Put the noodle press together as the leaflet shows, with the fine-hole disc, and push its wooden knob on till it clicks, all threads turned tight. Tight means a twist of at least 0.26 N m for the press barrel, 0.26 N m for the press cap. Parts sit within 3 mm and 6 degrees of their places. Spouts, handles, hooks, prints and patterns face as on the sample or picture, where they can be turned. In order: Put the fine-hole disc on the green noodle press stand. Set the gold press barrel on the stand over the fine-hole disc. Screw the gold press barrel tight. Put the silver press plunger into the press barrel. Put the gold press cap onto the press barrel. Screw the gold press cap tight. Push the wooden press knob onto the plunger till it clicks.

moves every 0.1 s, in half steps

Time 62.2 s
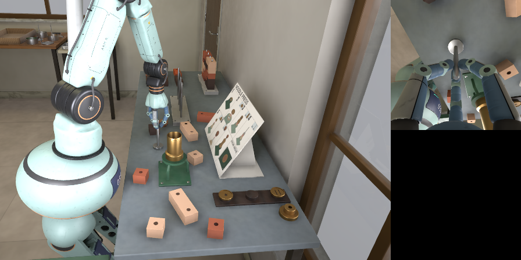C529 R466656534500600500580500441009t500488647i511507648m490506647e446518496

Rt500503499i496497498m504498498
Rt500508496i490494494m510494494
Rt500513493i485491490m514492490
Rt500511494i487493492m512493492
Rt500510495
hold
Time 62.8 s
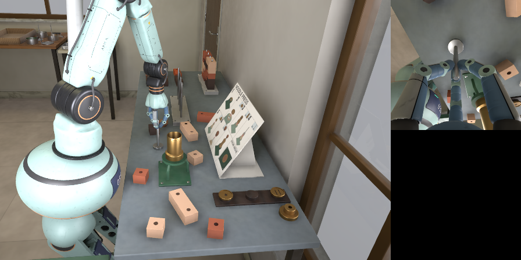C529 R466656534500600500580500441006t500489646i510506647m491505647e446518496

Rm511493493
hold
hold
R500478500500496500500
R500454500500490500500
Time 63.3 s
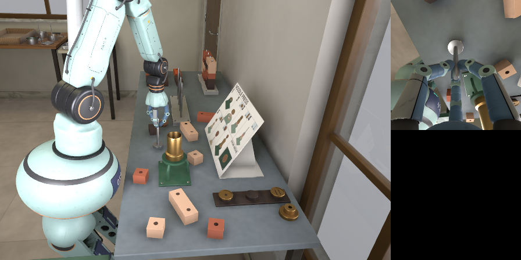C529 R466653534500600500582500442006t500489646i510506647m491505647e445517495

R502426494500474500500
R505404487500458500500i488492492m512493492
R511390476500448500500t500512494i486491491m514492491
R516390466497446501500t500513493i484490490m515491490
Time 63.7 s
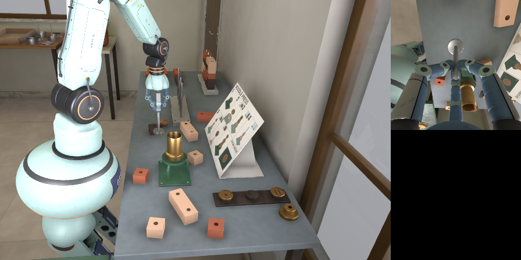C529 R468632531500600501596500472006t500489646i510506647m491505646e434510480

R524396449497444501500i484490489m516491490
R532408435497444501500
R537420420497444501500
R540432410498442499500
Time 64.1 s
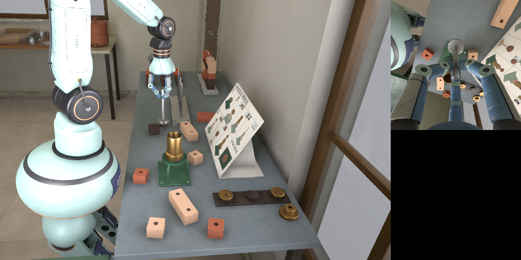C529 R475613516500600501599500514005t500489646i510506647m491505646e422507464

R542446405498444499500
R545456402497444501500
R546466406496448501500
R541476415496454499500
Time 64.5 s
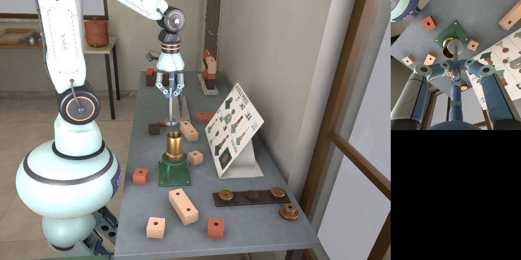C529 R484604495500600501585500552005t500489646i510506647m491505646e412507461

R528496440498466499500
R516512466498476499500
R509514486
hold
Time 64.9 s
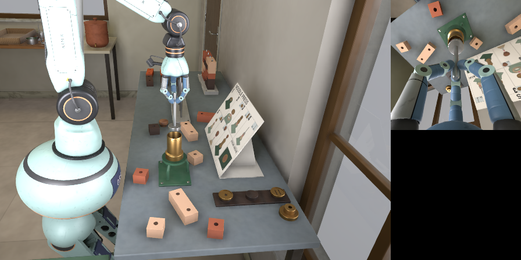C529 R487606489500600501577500564005t500489646i510506647m491505646e412507463

R501500498498500499500
hold
R498500499
R499510504
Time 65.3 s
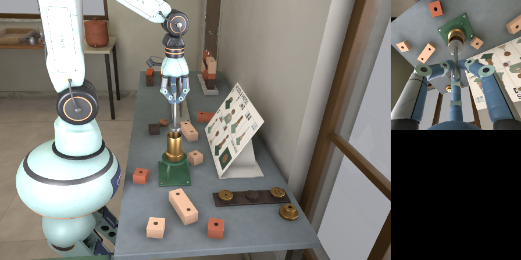C529 R487606489500600500577500564005t500489646i510506646m491505646e412507463

R498522506
R499526504
R499522502
R500518500
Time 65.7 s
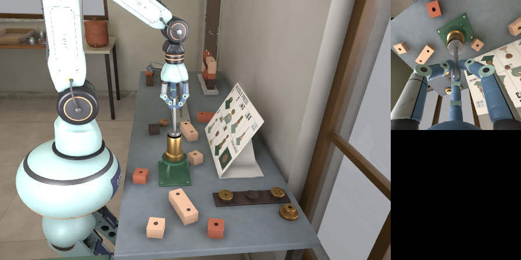C529 R487612490500600500577500564005t500489646i510506646m491505646e415507463

R500512500
R500506500
Rt500514493i485489490
hold
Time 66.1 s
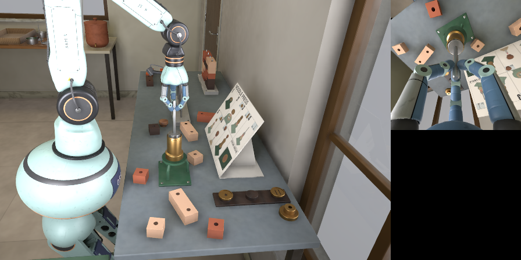C529 R487614489500600500577500564005t500489646i510505647m491505646e416507464

hold
R500512500
R501528498
R501540498
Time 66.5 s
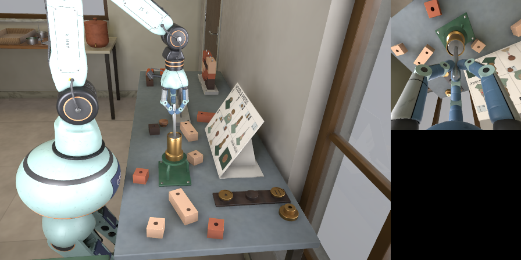C529 R487618489500600500577500564005t500489647i510505647m492505646e418507464

R503544499
R503544499
R503544499
R503538499
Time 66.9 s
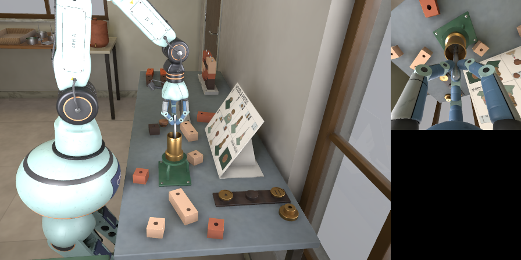C529 R488628489500600500577500564005t500489647i510505647m492505646e425507467

R500528500
R500518500
R500510500
hold
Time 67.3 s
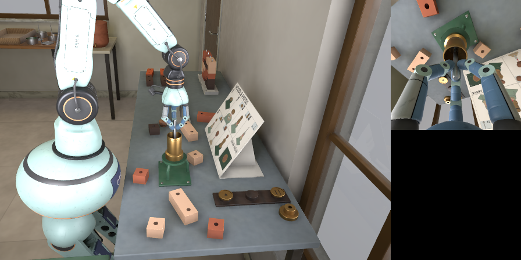C529 R488632489500600500577500564005t500489647i510505647m492505646e429508468

hold
hold
R500500500t500507496i492494495m508495495
R500500500500498500500t500501500i499500500m501500500
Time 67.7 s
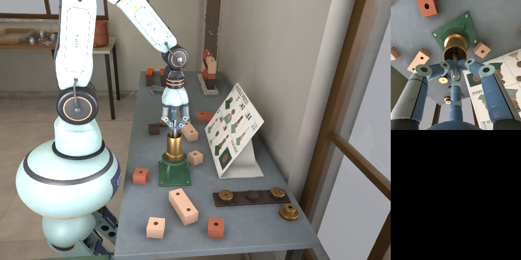C529 R488632489500600500577500564006t500488647i510506647m491505647e429508468

Rt500498500i502501500m498501500
Rt500496500i503502500m496502500
R500500500500498500500t500490499i509505499m490505499
R500498500t500486499i512507499m487507499
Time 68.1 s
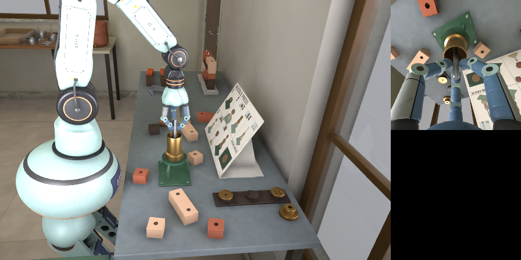C529 R488632489500600500576500565019t500482646i515509646m485508646e429508468

Rt500490500i509505500m490506500
R500494500500498500500
R500478500
R500462500
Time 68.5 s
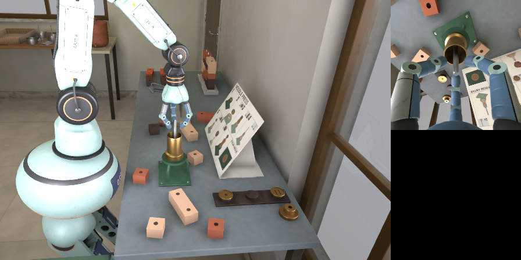C529 R488628489500600500575500566035t500474647i522513647m478513646e427508467

R498458499
R498464499
R500480500
hold
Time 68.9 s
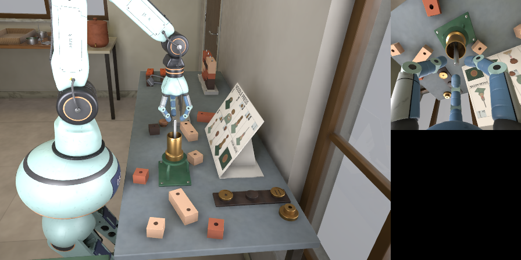C529 R488622489501600500575500566036t500474647i522513647m478513646e422507466

hold
hold
R513490492500494500500t500494500i506503500m495503500
R532484482501486498500t500482500i516509500m484509500
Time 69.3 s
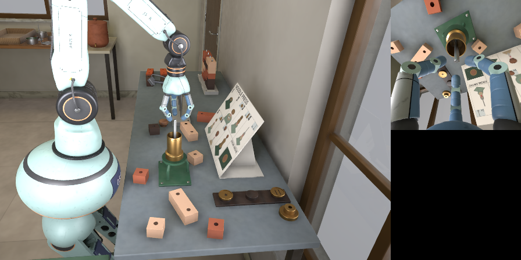C529 R490621488501600500573499568041t500471647i525514647m475514646e422507466

R558496468502478488500
R580514458502472477500i511507500
R592528450500468470500
R600536446495466466500
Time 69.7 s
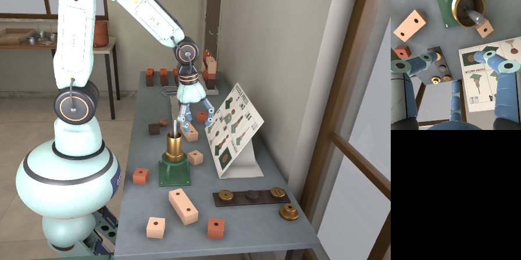C529 R508624478517598503555488582071t500456647i538522647m462522646e428508467

R600538444491466471500
R602540445488464479500
R602542445486466486500
R602542447484466492500
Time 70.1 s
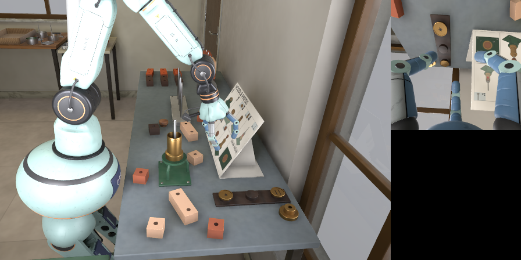C529 R530633466529596501531490595072t500456647i538522647m462522646e446512467

R602542447483466494500
R602544445485468495500
R602544445485468495500
R602542445485466495500
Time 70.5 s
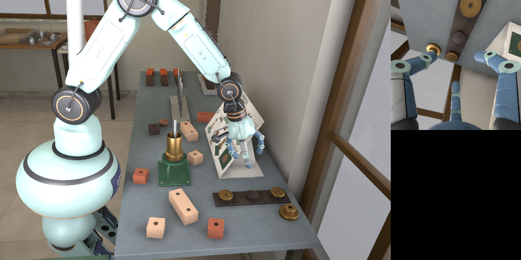C529 R552642454532595498506500600072t500456647i538522647m462522646e466523463

R602544445485466501500
R602546445487466512500
R598546450491468525500
R591546454495470532500
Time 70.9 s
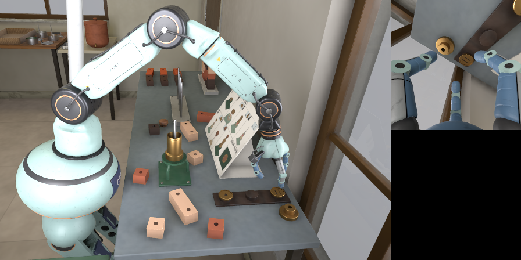C529 R574652443520598498480506598072t500456647i538522647m462522646e485541457

R578548460497472533500
R563548467500476525500
R549548475502480520500
R531544483500484511500
